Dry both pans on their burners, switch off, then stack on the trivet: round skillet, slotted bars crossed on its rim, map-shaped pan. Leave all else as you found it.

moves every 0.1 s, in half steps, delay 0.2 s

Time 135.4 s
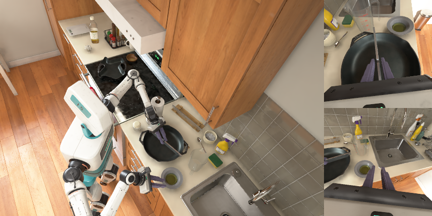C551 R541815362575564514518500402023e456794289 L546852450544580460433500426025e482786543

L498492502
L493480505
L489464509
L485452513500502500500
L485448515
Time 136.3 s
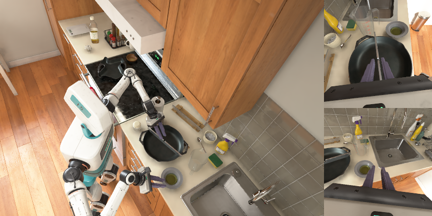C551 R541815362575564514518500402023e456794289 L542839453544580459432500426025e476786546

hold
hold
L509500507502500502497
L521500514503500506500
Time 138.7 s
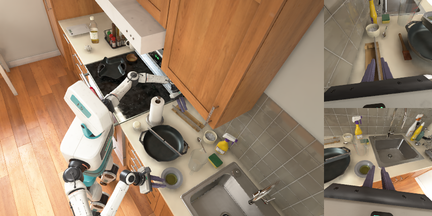C551 R541815362575564514518500402023e456794289 L588848522548571449428500431022e481792544

hold
L502506498
L504514498500498500500
L506528497
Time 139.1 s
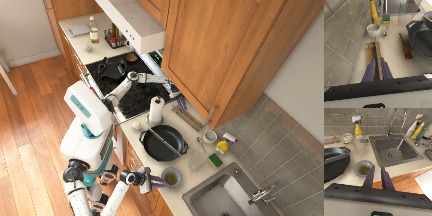C551 R541815362575564514518500402023e456794289 L588848522549570449428500431022e481793544

L509540495500496500500
L509546493
L509546493500498498500
L509540495
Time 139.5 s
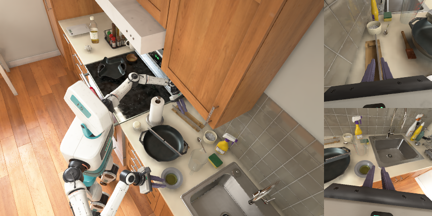C551 R541815362575564514518500402023e456794289 L589855521550570450429500430022e482794544

L507532495
L505522494
L502514498
L500506500
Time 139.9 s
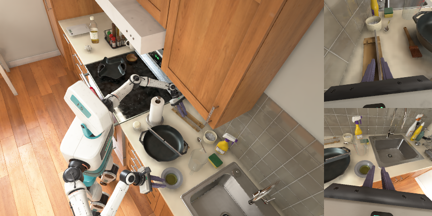C551 R541815362575564514518500402023e456794289 L591863520551570450429501429022e485797542

hold
hold
L500500500500500500478
hold
hold
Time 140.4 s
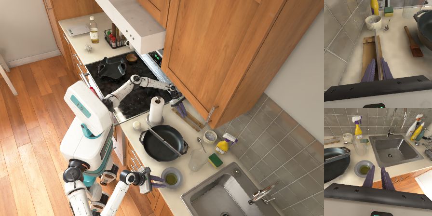C551 R541815362575564514518500402023e456794289 L591864520551570450429501429022e485797542

hold
hold
hold
L500492500
L500482500
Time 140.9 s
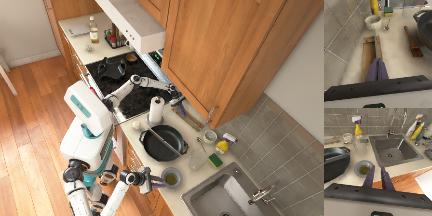C551 R541815362575564514518500402023e456794289 L591864520551570450429501429007e485797542

L502460500
L502442496498498500500
L507426489498492500500
L514416481498486500500
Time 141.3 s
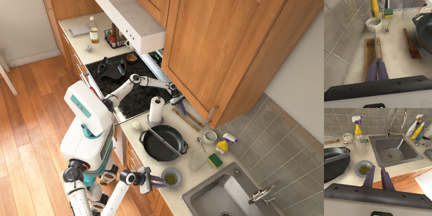C551 R541815362575564514518500402023e456794289 L591859520551570450429501429007e485796542

L521410470500480498500e487466505
L524412460500472498500
L522420454498468500500
L519432452496466500500
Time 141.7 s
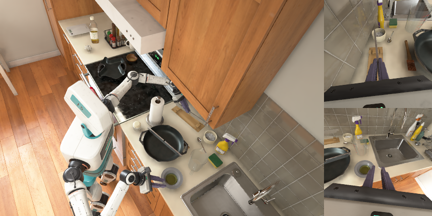C551 R541815362575564514518500402023e456794289 L595841515557570457439501421007e482790544

L513448449498464500500
L507460446498464498500
L499472446498464500500
L493482445498464500500
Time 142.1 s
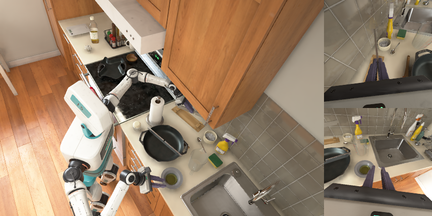C551 R541815362575564514518500402023e456794289 L598828504566570474462501407007e481784543

L489490443498462500500
L484496438498462500500
L480500434498464500500
L476502430498464500500e549458444
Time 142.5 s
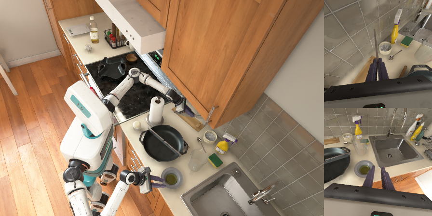C551 R541815362575564514518500402023e456794289 L597824492571570493490500401007e486779540

L473502423500462500500
L471498419500464500500
L471498421498468500500
L474494431498472498500
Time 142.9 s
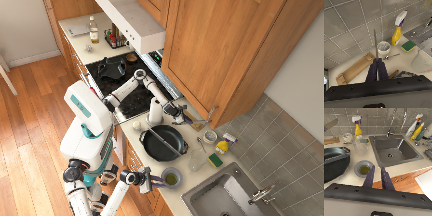C551 R541815362575564514518500402023e456794289 L591825476570570514518501402007e496770528

L483496450500480500500
L489496469500490500500e516484455
L495498486500496500500
hold
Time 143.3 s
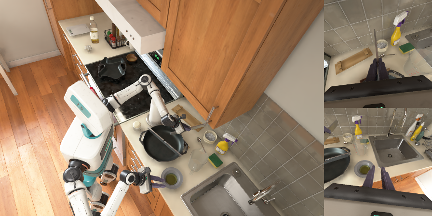C551 R541815362575564514518500402023e456794289 L587824463566570526536501407007e506765511

L500498500
hold
B499500500
B490500502
L498498500500498498500 B475500506
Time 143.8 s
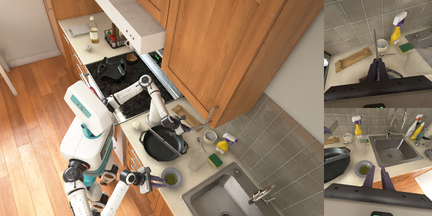C551 R541815362575564514518500402023e456794289 L586824462566570527537500407007e506763509

L494494501 B461500509
B455500510
B459499509
B472499506
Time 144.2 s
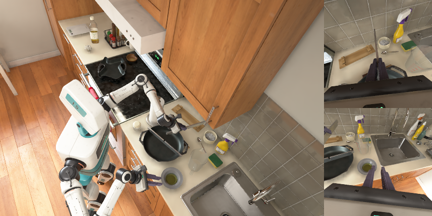C551 R533815365575565515520500402023e448794292 L577824466566570528539500408007e496763511

B489500503
hold
hold
hold
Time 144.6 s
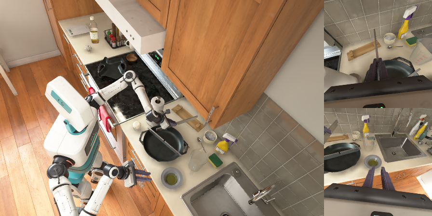C551 R520814370575564516522500402023e438794295 L562823471566569529541500409007e481763516

hold
hold
hold
L493502493500496500500
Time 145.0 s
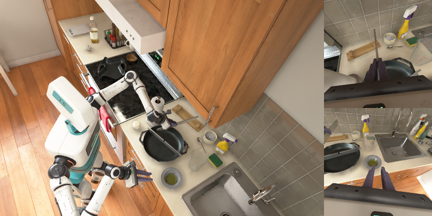C551 R521815370575564516522500402023e439794295 L563824471565570530541500409007e482763515

L484506482500492500500
L471512467500484498500
L460520454500478498500
L449526441502472500500
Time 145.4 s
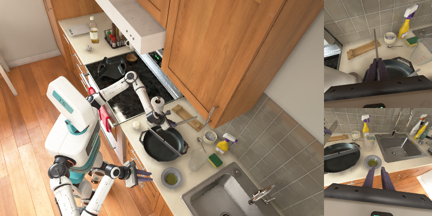C551 R521815370575564516522500402023e439794295 L562825470564570531544500410007e483763513

L444530435500468500500
L444532437500470500500
L451534445500472500500e518514415
L464534458500478500500e512516433
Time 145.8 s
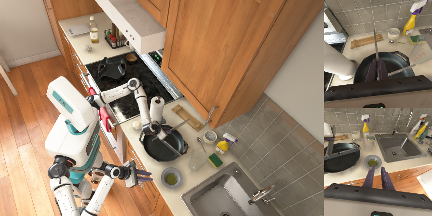C551 R521815370575564516522500402023e439794295 L551830458557570544562500421007e489764496

L475534472500486500500e508518457
L487526487e506514478
L496518496e503508492
hold
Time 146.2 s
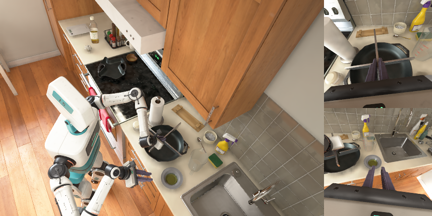C551 R521815370575564516522500402023e439794295 L543838448548570553574500433007e492767482

hold
hold
hold
hold
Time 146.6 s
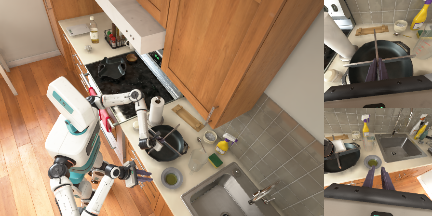C551 R521815370575564516522500402023e439794295 L543840448548570553574500433007e493768481

L500502500
L500506498
L498508498
L498510498
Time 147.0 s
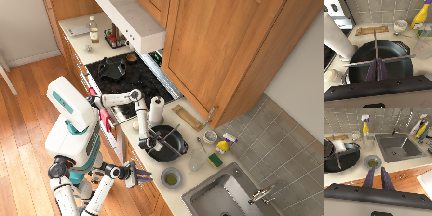C551 R521815370575564516522500402023e439794295 L543841448548570553574500433007e493769481

L500510498
L500510498
L500510498
L500510500
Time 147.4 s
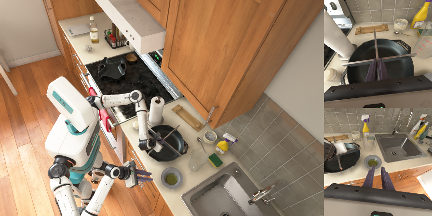C551 R521815370575564516522500402023e439794295 L543843447548570553574500433007e493770480

L500510500
L500510500
L500510498
L498510498
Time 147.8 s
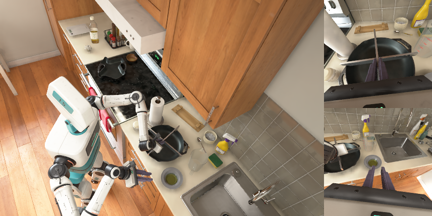C551 R521815370575564516522500402023e439794295 L543846447548570553574500433007e494771479

L498510500
L500510500
L500510500
L500510500
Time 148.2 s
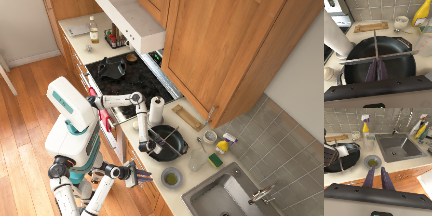C551 R521815370575564516522500402023e439794295 L542848447548570553574500433007e494773479

L500510500
L500510500
L500510500
L500508500
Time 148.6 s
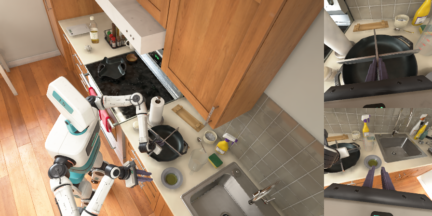C551 R521815370575564516522500402023e439794295 L543851447548570553574500433007e495774479

L500504500
L498504500
hold
hold
L500500500
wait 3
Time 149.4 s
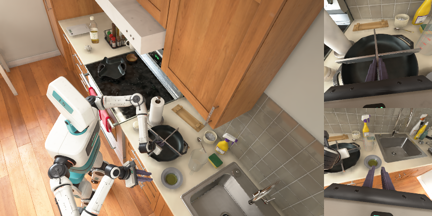C551 R521815370575564516522500402023e439794295 L543852447548570553574500433007e495775478

hold
hold
hold
hold
L500500500500500500517
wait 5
